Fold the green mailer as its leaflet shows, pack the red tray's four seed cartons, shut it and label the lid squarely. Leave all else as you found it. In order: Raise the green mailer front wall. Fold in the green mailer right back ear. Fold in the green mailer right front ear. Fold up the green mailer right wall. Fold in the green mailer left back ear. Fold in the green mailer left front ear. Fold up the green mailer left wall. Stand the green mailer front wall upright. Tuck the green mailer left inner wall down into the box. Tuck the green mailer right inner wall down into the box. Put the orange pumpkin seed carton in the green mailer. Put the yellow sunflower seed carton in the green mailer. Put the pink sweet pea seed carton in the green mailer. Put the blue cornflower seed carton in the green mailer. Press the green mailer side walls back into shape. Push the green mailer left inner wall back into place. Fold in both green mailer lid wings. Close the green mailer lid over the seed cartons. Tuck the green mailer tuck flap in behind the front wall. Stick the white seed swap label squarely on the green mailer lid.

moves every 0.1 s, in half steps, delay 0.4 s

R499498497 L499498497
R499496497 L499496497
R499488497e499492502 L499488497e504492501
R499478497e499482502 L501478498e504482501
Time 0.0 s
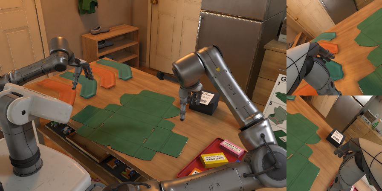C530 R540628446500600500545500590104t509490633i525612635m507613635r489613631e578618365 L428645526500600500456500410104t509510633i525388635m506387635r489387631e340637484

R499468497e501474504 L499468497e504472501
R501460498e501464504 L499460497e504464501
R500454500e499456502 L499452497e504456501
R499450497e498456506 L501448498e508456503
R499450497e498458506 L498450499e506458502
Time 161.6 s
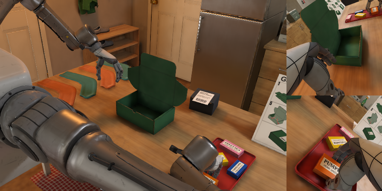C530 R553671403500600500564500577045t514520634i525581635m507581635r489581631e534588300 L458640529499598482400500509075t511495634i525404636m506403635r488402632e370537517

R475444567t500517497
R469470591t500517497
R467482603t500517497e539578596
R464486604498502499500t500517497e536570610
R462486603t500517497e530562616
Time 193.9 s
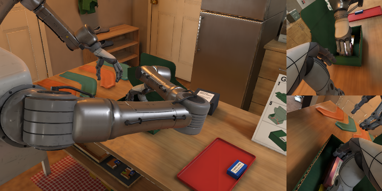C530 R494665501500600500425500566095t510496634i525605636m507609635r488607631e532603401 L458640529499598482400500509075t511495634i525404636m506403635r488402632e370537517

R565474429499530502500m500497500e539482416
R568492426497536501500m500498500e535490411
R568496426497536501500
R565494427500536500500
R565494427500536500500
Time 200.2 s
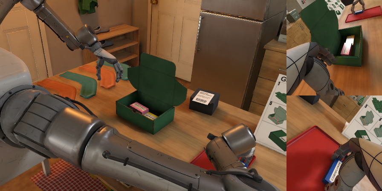C530 R586671418501600500565499576066t512509634i525588635m506595635r488593631e541593317 L458640529499598482400500509075t511495634i525404636m506403635r488402632e370537518

R474422514t500518499
R450440534499498502500t500518499
R429460552t500518499e511500529
R417478562500496500500t500518499e513516541
R414484566t500518499i498498500
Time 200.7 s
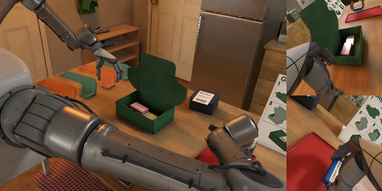C530 R585660418501600501565499576065t512509634i526586636m506594635r488592631e542587316 L458640529499598482400500509075t511495634i525404636m506403635r488402632e370537518

R412486565500496500500t500518499
R413486563t500518499
R413488563t499518498
R414488566500496500500t499518498
R416490571t499518498e507532589
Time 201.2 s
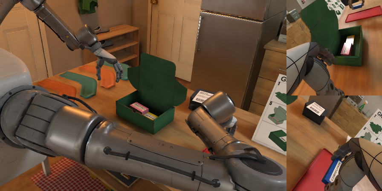C530 R568650432501600501563499577065t512509634i526586636m506594635r488592631e544587323 L458640529499598482400500509075t511495634i525404636m506403635r488402632e370537517

R420492574499496502500t499518499e504530592
R421496576500496500500t499518499e498534599
R425498578500496500500t499518499e493532601
R426500578500496500500t499518498i498497499e488528604
R426500578t499518498e481526604
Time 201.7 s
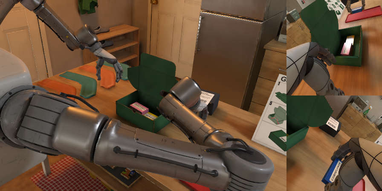C530 R545648449501600501561499579065t512509634i525586636m506594635r488592631e547596340 L458640529499598483400500509075t511495634i525404636m506403635r488402632e370537517

R426504578t499518499e475524603
R428504581t499518499m501489499
R428506579t498518499
R433506572t498518498
R457504544t498518498
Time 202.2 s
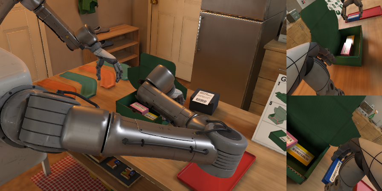C530 R526648470500600500559500581065t512509634i525586635m506594635r488592631e544604366 L458640529499598482400500509075t511495634i525404636m506403635r488402632e370537517

R484500516502498501500t498518498
Rt498518499r501495500
Rt498518499
Rt498518499
Rt498519498
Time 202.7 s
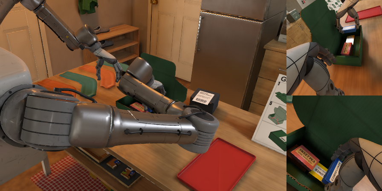C530 R510650489500600500559500581065t512509634i525586635m506594635r488592631e536609390 L458640529499598482400500509075t511495634i525404636m506403635r488402632e370537517

R501500496t498519498
Rt498519498
R503498497t497518498
Rt497518498
Rt497518499
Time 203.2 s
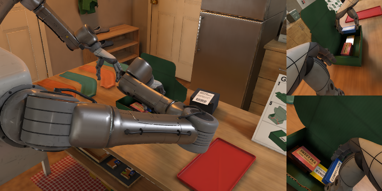C530 R509650490500600500558500581065t512509634i525586635m506594635r488592632e536609389 L458640529499598482400500509075t511495634i525404636m506403635r488402632e370537517

R499498497t497518499m502489499
R500512500t497518499
R503536510t497519498e491514507
R506554513t497519498r501496499e489520509
R505560510t497519498
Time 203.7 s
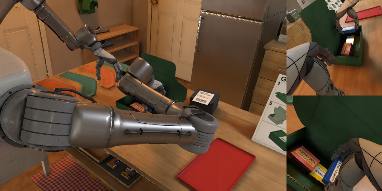C530 R510650489500600500558500581065t512509634i525586635m506594635r488592632e536609389 L458640529499598482400500509075t511495634i525404636m506403635r488402632e370537517

R501554503t497519498
R501538498t497518498r501495500
R499520497t497518498
Rt497518498
R499500497t496519498
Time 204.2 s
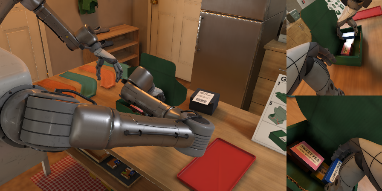C530 R511662492500600500558500581065t512509634i525586635m507594635r489592631e534613390 L458640529499598482400500509075t511495634i525404636m506403635r488402632e370537517

Rt496519499
Rt496519499
Rt498509500i499499500m501494500r501498500 L501498503499492497500
Rt500500499i500501500m500499500r500500501 L506500515496480492500e474534514
Rm500501500r500501500 L507502523494470487500
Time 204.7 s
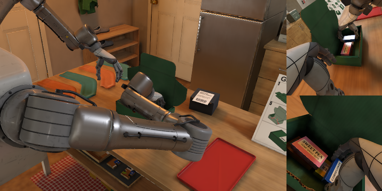C530 R511666492500600500558500581065t512509634i525586635m507594635r489592631e533616389 L458640529499598482400500509075t511495634i525404636m506403635r488402632e370537517

Rt500499500i500501500 L505502527494468485500
Ri500502500m500501500r500501499 L507502523494468485500
Rt500499500i500502500m500501500r500501500 L509504522494466485500
R499480496t499496500i500507500m500505500r500505500 L512506519493466485500
R499446496t499493500i500512500m500508500r500508500 L513506517493466485500
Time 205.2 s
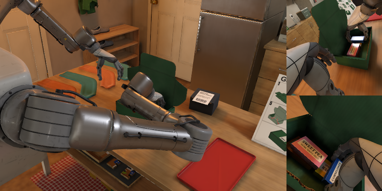C530 R511666492500600500558500581068t511507633i525586635m507596636r489593632e533616389 L460641533508598480400506494075t511495634i525404636m506403635r488402632e365542519

R501424485504500499500t499495500i499512500 L514510513494466485500
R503424467512500502500m500503500e527472465 L517512512494468487500
R510438453521498505500m500499500 L521516507494468487500
R517458445530496506500i500501500m500497499 L525518502494466485500
R525480441535498508500 L527520501494466485500
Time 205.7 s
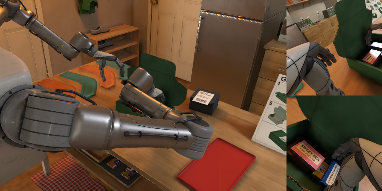C530 R510659492500600501558499581082t511501634i525596635m507602636r489600631e534614389 L464642539526594478408517464075t511495634i525404636m506403635r488402632e353556523

R532496443535498510500m500499500 L527522501494466485500
R537504447535496510500 L530524500494466485500
R537508449535496508500e490538380 L530524500495466484500
R530508457530498506500t500501500e487528409 L523518500496474488500
R515506475 L511508498498486493500
